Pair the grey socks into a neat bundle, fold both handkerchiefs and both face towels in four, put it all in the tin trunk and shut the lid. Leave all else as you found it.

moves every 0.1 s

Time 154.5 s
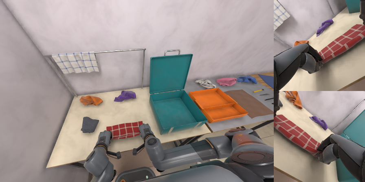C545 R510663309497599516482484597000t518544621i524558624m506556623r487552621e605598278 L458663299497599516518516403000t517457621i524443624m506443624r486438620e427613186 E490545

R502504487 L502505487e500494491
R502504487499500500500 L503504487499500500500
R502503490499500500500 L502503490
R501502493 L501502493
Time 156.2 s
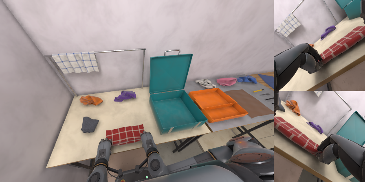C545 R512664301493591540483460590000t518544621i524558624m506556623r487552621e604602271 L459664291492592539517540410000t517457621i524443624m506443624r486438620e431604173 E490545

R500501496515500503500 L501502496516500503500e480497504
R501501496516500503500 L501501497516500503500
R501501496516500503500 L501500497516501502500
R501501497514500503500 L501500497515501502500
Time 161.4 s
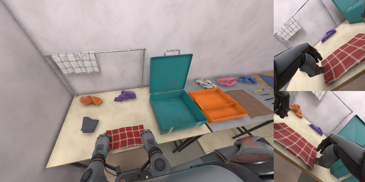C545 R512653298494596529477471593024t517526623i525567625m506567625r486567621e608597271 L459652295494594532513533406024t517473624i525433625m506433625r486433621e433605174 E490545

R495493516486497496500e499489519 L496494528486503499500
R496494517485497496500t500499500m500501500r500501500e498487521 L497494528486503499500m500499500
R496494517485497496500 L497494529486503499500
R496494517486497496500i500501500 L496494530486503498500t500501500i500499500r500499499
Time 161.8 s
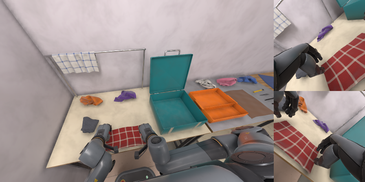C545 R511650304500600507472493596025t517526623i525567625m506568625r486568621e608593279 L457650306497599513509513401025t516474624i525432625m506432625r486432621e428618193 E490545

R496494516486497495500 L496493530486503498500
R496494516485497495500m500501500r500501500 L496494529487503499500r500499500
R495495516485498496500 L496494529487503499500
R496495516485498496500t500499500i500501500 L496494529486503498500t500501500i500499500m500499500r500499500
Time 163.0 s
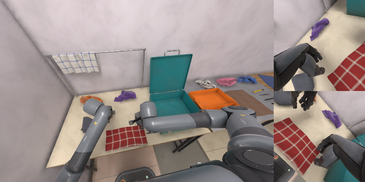C545 R508646316512594468467534588028t517525623i526569625m506569625r485569621e600584296 L454645329501597476501476403028t516475624i526431625m506431625r485431621e429625237 E490545

R500501500 L499501501
R500501500
L500500500
hold
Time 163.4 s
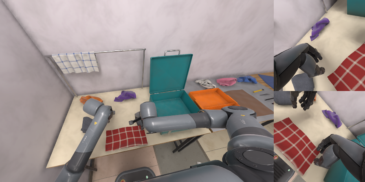C545 R508646316512594468467534588028t517525623i526569625m506569625r485569621e600585296 L454646329501597476501476403028t516475624i526431625m506431625r485431621e429625237 E490545

hold
hold
R495501496500494501500 L500501498500506500500
R490501493500488501500 L499502496501513500500
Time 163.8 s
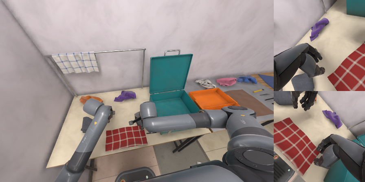C545 R507646315513594468464534587028t517525623i526569625m506569625r485569621e600585296 L454646328500597476498476403028t516475624i526431625m506431625r485431621e428625237 E490545

R487502492501485501500 L499503495501516499500
R487502492501485501500 L498503495501516499500
R488502492501485501500 L499504495501516499500
R488502492500485501500 L499503495501516499500
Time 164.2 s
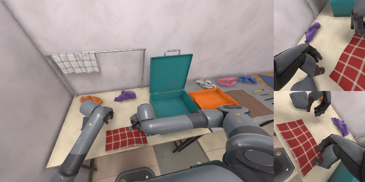C545 R502647312518595473445532577028t517525623i526569625m506569625r485569621e598586298 L454647326495597478474478406028t516475624i526431625m506431625r485431621e424624234 E490545

R488502491500485501500 L499503495501516499500
R488501491501485501500 L499503495501515499500
R489501492501485501500 L499503495501515499500
R488502492501486501500 L499503495501516499500
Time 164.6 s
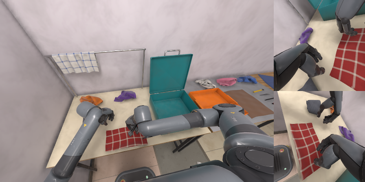C545 R497648309522595479429531563028t517525623i526569625m506569625r485569621e594586300 L453649324492598481453480414028t516475624i526431625m506431625r485431621e419622233 E490545

R489503492500486501500 L499503495501516499500
R488502492500485501500 L499502495501516499500
R488501492501485501500 L499503495501516499500
R489502492501485501500 L499503495502515499500
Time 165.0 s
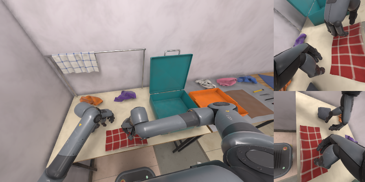C545 R492649305525596485416530546028t517525623i526569625m506569625r485569621e591587302 L453650322489598485433482428028t516475624i526431625m506431625r485431621e414620232 E490545

R488502492500486501500e491497508 L499503495501515499500
R489502491500486501500 L499503495501516499500
R489502492501485501500 L499503496501516499500
R489502492501485501500 L499503496501516499500
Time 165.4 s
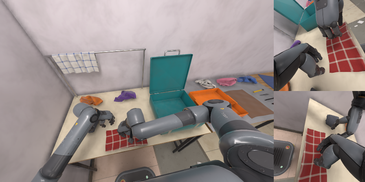C545 R487650302527596491408528527028t517525623i526569625m506569625r485569621e586586305 L452652320487599490418484445028t516475624i526431625m506431625r485431621e411618232 E490545

R488501492500485501500 L498503495501516499500
R488501491500486502500 L498503494501515499500
R489502492501486502500 L499503495501515499500
R488503491501486501500 L499503495501515499500
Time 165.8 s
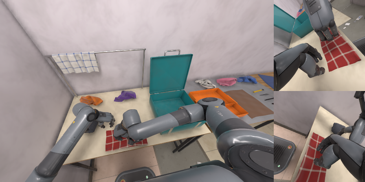C545 R482651299526597498404526506028t517525623i526569625m506569625r485569621e582586308 L452653318487599495407486466028t516475624i526431625m506431625r485431621e407616233 E490545

R484505491500489503500 L499504496501510497500
R479507491499493505500 L499506496502505495500
R477509491499495506500 L500507496502502493500
R477509490500496506500 L500507495501502493500
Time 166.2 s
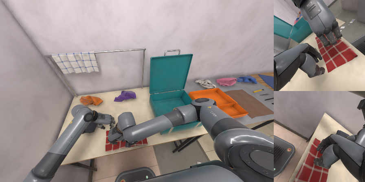C545 R473654295520598501402520494028t517525623i526569625m506569625r485569621e575589309 L451655317493600498403493475028t516475624i526431625m506431625r485431621e406616231 E490545

R477509490500496506500 L500507495501502493500
R477509491499496507500 L499507496502502493500
R477509491499495507500 L500507496502502493500
R477508491500495506500 L500506496502502494500
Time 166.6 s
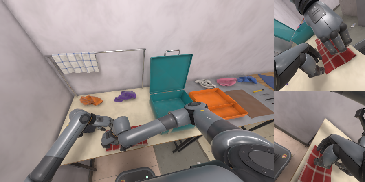C545 R463658291511599501401511487028t517525623i526569625m506569625r485569621e569594307 L452658315504600501402504478028t516475624i526431625m506431625r485431621e407616227 E490545

R477509491500496506500 L500507495501503494500
R479509491499496506500 L499507496501502494500
R487505494499497504500 L499504498501501496500
hold
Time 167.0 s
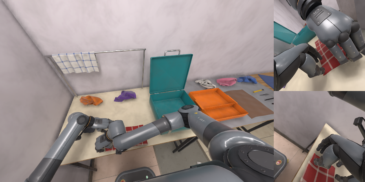C545 R455661288504600501402504481028t517525623i526569625m506569625r485569621e564597306 L452661314512599502403512481028t516475624i526431625m506431625r485431621e407616224 E490545

hold
hold
R500500500
hold
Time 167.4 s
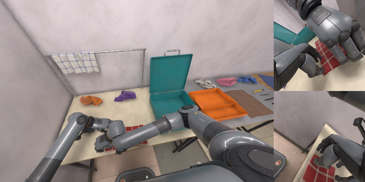C545 R454661288503600500402503481028t517525623i526569625m506569625r485569621e564598306 L452661314512599503403512481028t516475624i526431625m506431625r485431621e407616224 E490545

L500500499
hold
hold
hold
R501505500 L498505498
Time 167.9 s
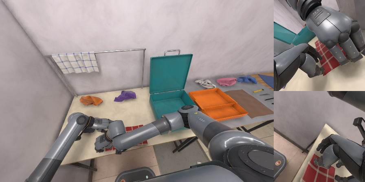C545 R454661288503600500402503481028t517525623i526569625m506569625r485569621e563598306 L452661313512599503403512481028t516475624i526431625m506431625r485431621e407616224 E490545

R501510500500500501500 L496510497
R501512500 L496513496
R501511500500501501500e502503498 L496512497500501500500
R501509499500501501500 L497509498
